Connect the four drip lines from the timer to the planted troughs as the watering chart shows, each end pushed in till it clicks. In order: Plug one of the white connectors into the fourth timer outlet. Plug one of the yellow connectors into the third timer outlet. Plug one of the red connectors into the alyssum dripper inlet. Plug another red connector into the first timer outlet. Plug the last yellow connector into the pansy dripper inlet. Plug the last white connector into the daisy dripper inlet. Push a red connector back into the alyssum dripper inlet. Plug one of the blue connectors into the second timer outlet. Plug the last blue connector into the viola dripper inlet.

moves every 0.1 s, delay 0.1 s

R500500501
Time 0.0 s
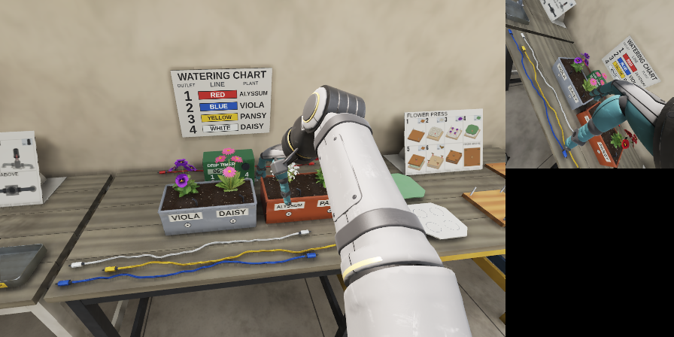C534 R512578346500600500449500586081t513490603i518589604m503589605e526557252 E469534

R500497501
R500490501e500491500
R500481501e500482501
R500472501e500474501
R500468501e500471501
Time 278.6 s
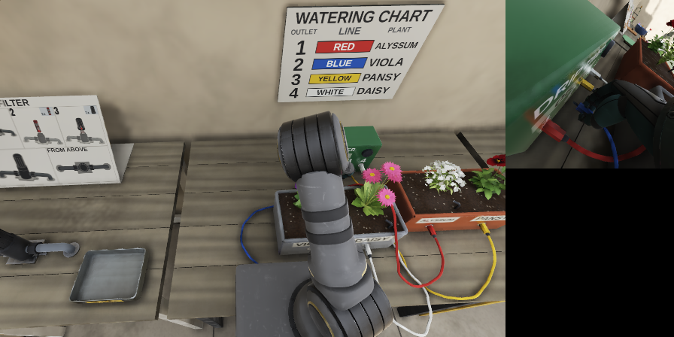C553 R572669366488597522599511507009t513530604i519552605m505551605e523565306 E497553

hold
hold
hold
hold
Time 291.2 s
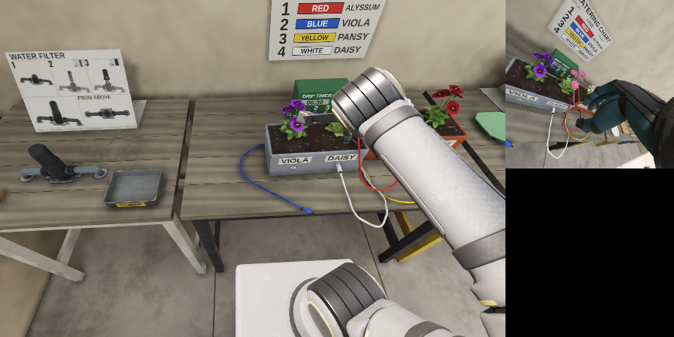C553 R551587336515598512545482588025t512520604i520558605m506558605e558556232 E497553

hold
hold
hold
R500505501e503505501
R500514501e503514501
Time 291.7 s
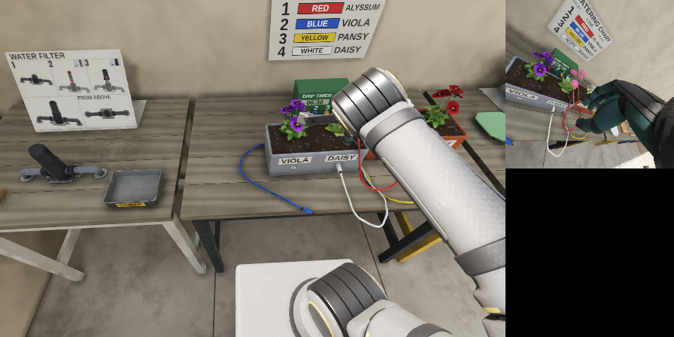C553 R551587335515598511545483588025t512520604i520558605m506558605e558556232 E497553

R500524501e502522501
R501530501e500527500
R501532501e500528500
R501529501e500528500
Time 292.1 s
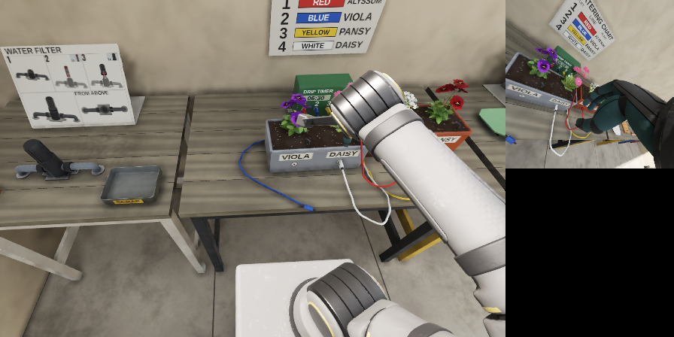C553 R551589335515598511545483588025t512520604i520558605m506558605e558557232 E497553

R501521501e500526501
hold
hold
hold
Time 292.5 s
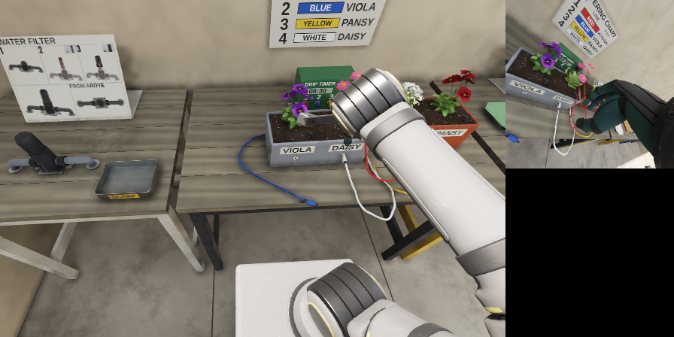C553 R551587335515598511545483588025t512520604i520558605m506558605e558557232 E497553

hold
R500501501
R499501501
R498500502 B499498500
R496500503 B498496500
R495500503 B497494500
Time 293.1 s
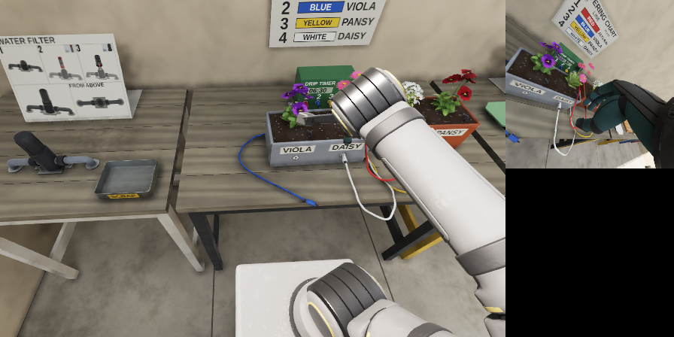C553 R550587335515598511545483588025t512520604i520558605m506558605e558556232 E497553

R492500504 B497493500
R489500505 B496491500
R487500506 B496490500
R486500506 B495488501
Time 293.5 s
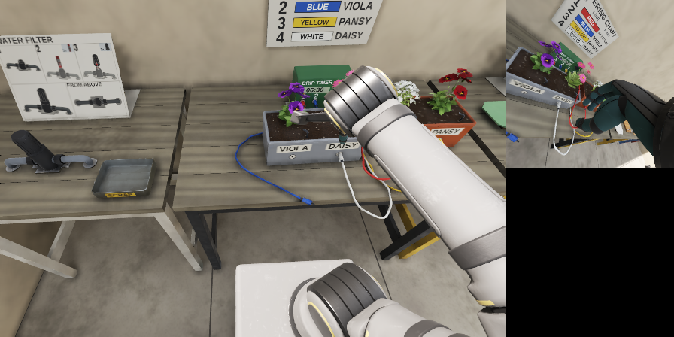C553 R548587336515598511545483588025t512520604i520558605m506558605e558555233 E497553

R484500507 B495487501
R483500507 B494486500
R482500508 B494486500
R481500508 B494486500
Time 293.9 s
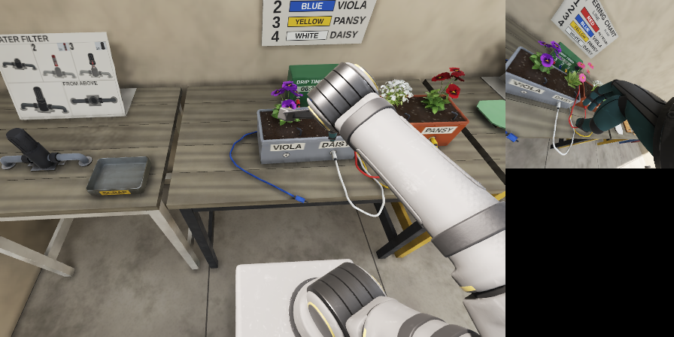C553 R542587338515598511545483588025t512520604i520558605m506558605e556553236 E497553

R480500509 B494485500
R480500509500500500500 B493484500
R480500509 B493484501
R480500508 B494485501
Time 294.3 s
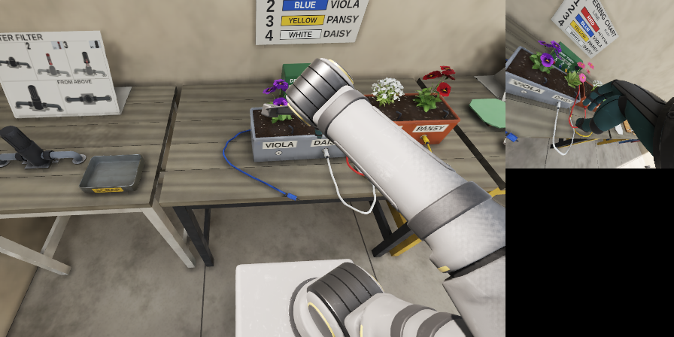C553 R536587340515598511545483587025t512520604i520558605m506558605e553551240 E497553

R479501508 B494485500
R480501508 B494486500
R482500507 B494486500
R483500507 B495487501
